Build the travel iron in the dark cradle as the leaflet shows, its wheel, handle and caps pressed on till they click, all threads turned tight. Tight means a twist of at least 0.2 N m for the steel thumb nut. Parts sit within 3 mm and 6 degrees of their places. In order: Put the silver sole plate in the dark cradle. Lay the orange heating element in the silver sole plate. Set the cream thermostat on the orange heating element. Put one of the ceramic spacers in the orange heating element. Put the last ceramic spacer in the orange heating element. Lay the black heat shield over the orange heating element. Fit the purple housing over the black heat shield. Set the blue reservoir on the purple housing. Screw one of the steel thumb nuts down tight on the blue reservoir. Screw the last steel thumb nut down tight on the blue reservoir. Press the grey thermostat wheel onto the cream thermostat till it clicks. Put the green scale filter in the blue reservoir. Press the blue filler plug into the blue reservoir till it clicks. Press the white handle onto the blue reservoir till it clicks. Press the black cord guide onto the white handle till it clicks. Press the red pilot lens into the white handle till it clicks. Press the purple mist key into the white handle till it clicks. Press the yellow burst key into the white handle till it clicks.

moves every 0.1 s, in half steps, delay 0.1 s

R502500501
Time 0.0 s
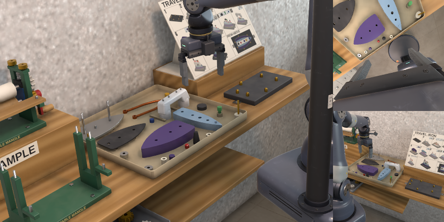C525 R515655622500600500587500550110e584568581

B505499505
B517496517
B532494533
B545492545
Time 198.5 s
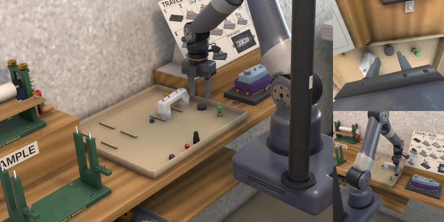C525 R514698685500600500585500448050e551579639

R506530500
R503528500500498500500
R501522499
R501514499
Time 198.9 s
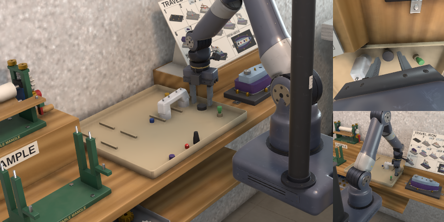C525 R515705685500600499588500453050e549582643

hold
hold
R500498500501500501474
hold
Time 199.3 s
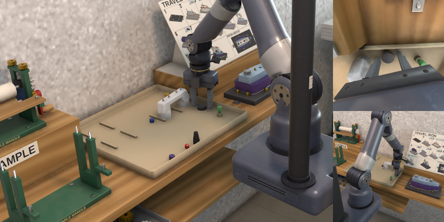C525 R515707685500600499588500453050e548582644

hold
hold
hold
hold
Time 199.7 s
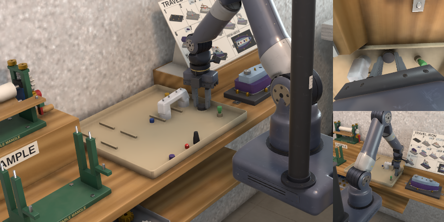C525 R515707685499600500588501453034e548582643

R503484500
R503464500
R503444500
R506432503
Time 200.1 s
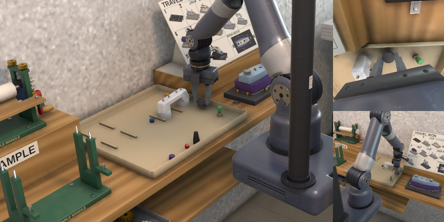C525 R515701685499600500589501453034e550581642

R527436515
R551448530499500499500
R574456544
R584462551
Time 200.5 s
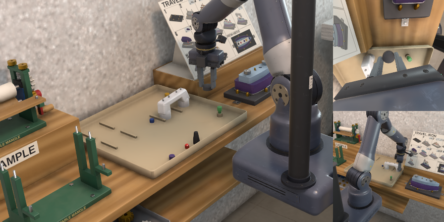C525 R522689690499600500589500454034e557576636

R588464555
R590462557
R590462554
R590462554
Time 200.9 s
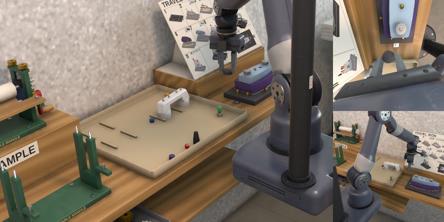C525 R542680702499600500589500454034e566574637

R587464554
R586470553
R567496540
R547522529
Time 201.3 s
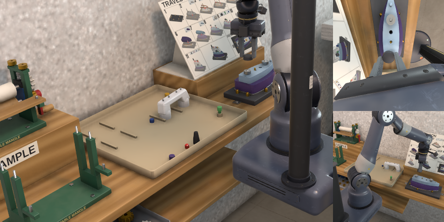C525 R560674714499600499589500454034e573575640

R524536515
R507534504
R500522497
hold
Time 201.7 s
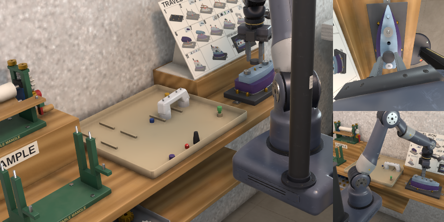C525 R565681717500600499589500454034e574577646

hold
R500498500
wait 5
R501506499
R501514499
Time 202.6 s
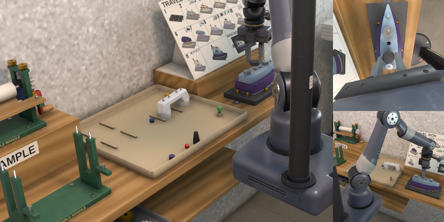C525 R565681717500600500589500454034e574578646

R501518499
R501518499
R501516499
R501512499
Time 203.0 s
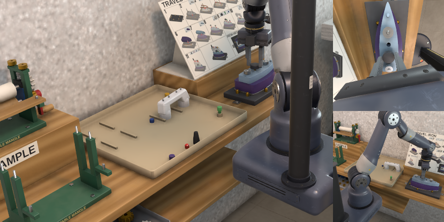C525 R565685717500600500589500454034e574579648

R501506499
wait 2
R500508500
R500512500
R500518500
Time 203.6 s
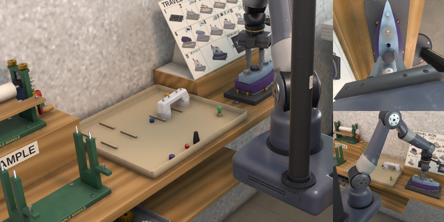C525 R565686717500600500589500454034e574579648

R501524499
R501528499
R500532497
R500532497
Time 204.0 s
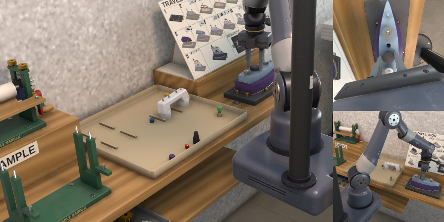C525 R565686717500600501589501454034e574579649

hold
hold
R500518497
R500510497
R501502499
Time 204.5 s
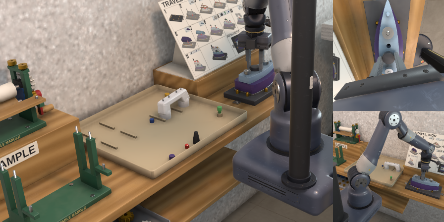C525 R565687717500600501589501454034e574579649

R501494499
hold
hold
R500498500
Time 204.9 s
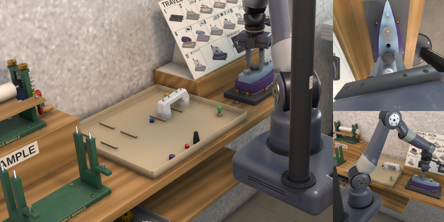C525 R565686717500600500589500454034e574579648

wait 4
R499500499
hold
hold
hold
R501494499
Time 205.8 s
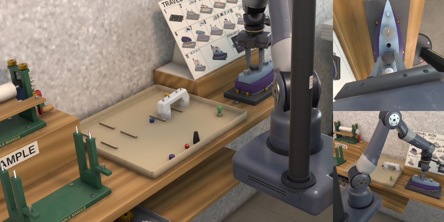C525 R565686717500600500589500454034e574579648

R501490499
hold
hold
hold
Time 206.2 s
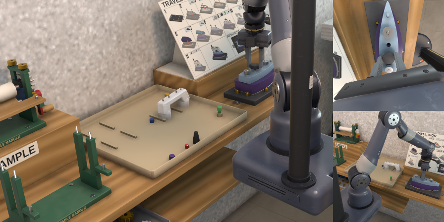C525 R565685717500600500589500454034e574579648

R500492500
R499484499
R500482497
R501484499
R501490499
